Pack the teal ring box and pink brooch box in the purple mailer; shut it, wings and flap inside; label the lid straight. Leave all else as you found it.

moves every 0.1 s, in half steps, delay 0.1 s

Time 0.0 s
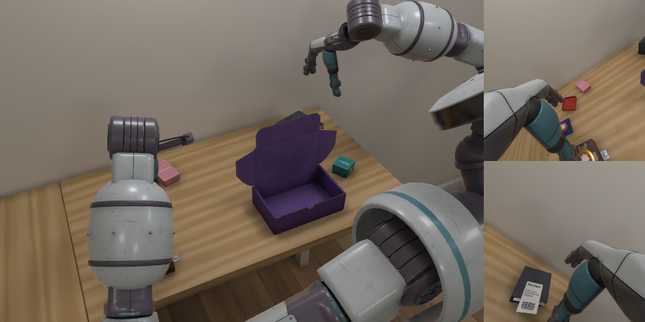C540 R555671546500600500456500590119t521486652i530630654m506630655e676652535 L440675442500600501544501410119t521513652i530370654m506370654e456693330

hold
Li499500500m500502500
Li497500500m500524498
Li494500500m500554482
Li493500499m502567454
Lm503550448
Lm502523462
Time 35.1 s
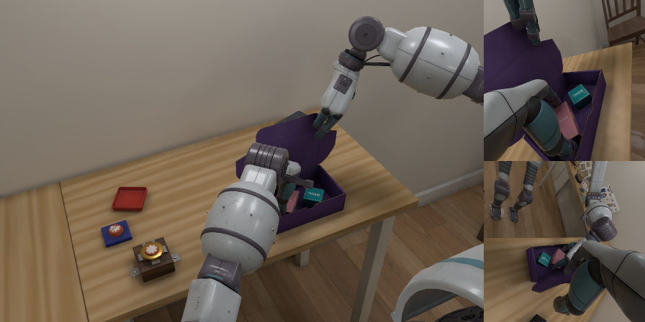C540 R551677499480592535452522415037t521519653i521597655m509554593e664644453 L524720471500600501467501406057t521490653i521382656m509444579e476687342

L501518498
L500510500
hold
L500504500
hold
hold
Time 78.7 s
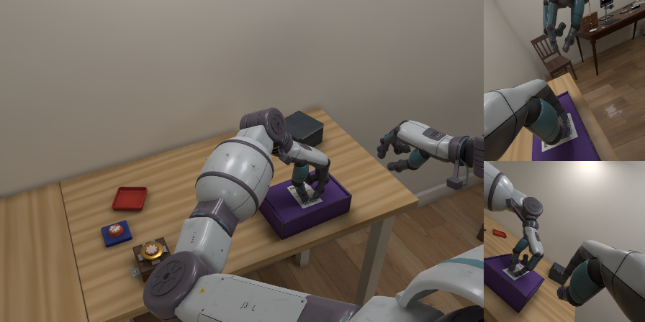C540 R586680466468586539445450567005t521540653i524576655m509554593e734635420 L540708465506599485411499455001t519457653i524426654m508446591e472666361

hold
hold
R500500500t501498500i500502500 L498488495t502503501i499497501
Rt500494500i499505500 L494464489498496499500t502515503i498485503m500500501
Rt500491500i499509500 L476444468503488499500t501535503i497464502
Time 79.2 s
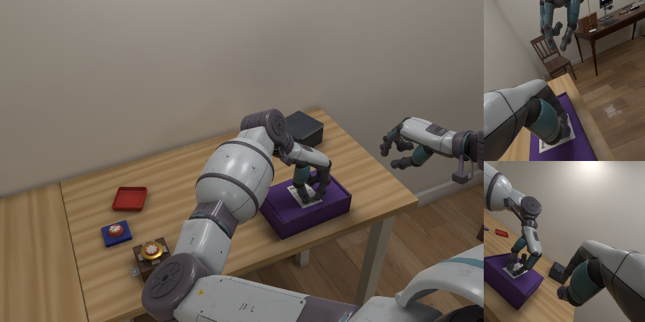C540 R587680466467587538445450567006t521539653i524577655m509554593e735635420 L540706464506599484411498455004t521459653i524424655m508446591e470665361

Rt500489500i499511500 L457444443507480499500t501550499i498455499m500500502
Rt500489500i498511500 L442448426509474499500i500460495
Rt500488500i498511500 L437450419510472498500t501525495e429480385
Rt500488500i499511500 L437450419510470498500t500510497e431474380
Rt500488500i499511500 L438452420510470498500e439470377
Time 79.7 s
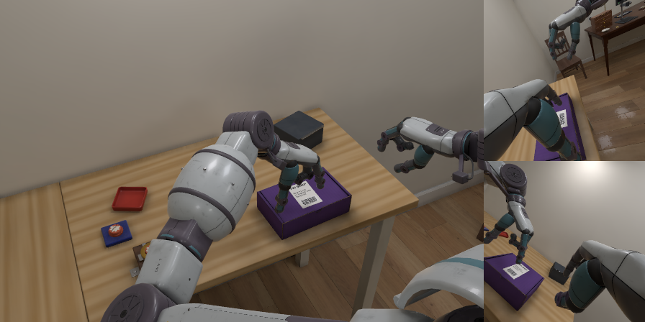C540 R586679466467587538445450567030t521523653i522593655m509554593e735634420 L527691448509599493422503437082t522511653i522372653m508446593e453660335

Rt500488500i500511500 L438454420510470498500i500499500
Rt500488500i500511500 L439452422509472499500
Rt500488500i500512500 L451464436507478499500
Rt500489500i500512500 L465474455505484498500
Rt500489500i500511500 L482488477
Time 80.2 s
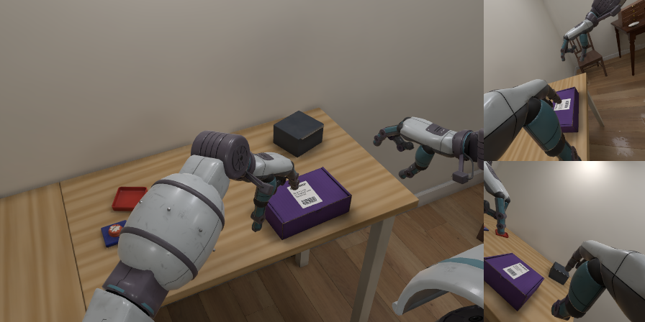C540 R587679466467587538445450567057t521505653i521611655m509554593e735635420 L512680430510599505440510421085t522514652i522370653m508446593e442651306

Rt500489500i500511500
Rt501489499i501510499
Rt501490498i501509498
L500500500500498500500
Rt500496499
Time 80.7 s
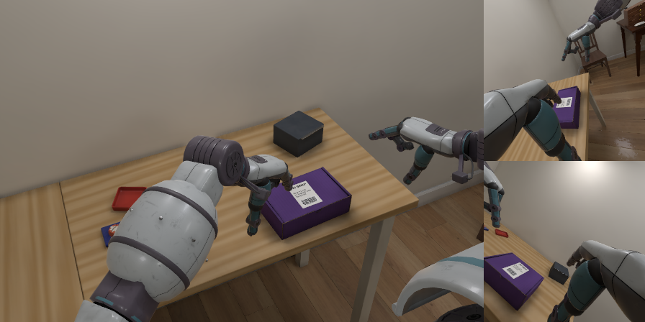C540 R587680466467587538445450567081t522489652i522627654m509554593e735635420 L510679428510599505441510420085t521514652i522370653m508446593e442650305

R501500498
R501500498
hold
hold
hold
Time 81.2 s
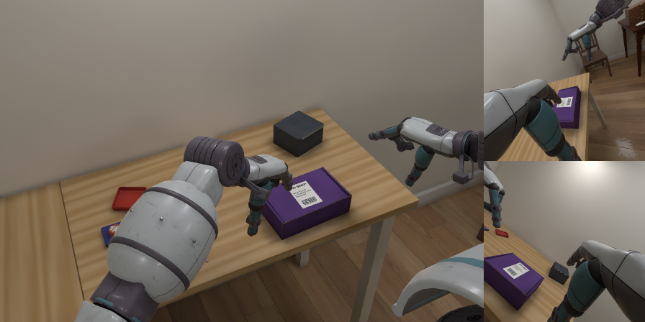C540 R587679466467587538445450567084t521486652i522626654m509554593e735635420 L510679428510599505442510419085t521514652i522370653m508446593e442650305

hold
hold
hold
hold
hold
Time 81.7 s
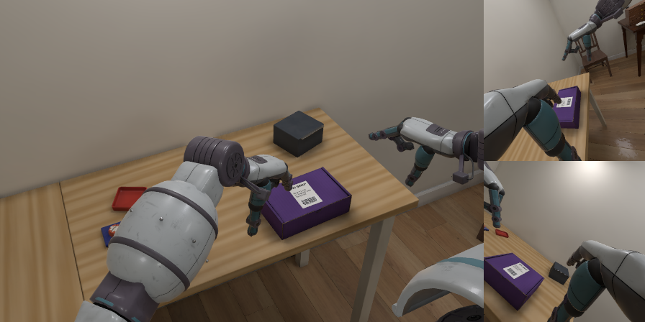C540 R587680466467587538445450567084t521486652i522626654m509554593e735635420 L510679428510599505442510419085t521514652i522370653m508446593e442650305

hold
hold
hold
hold
hold
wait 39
done
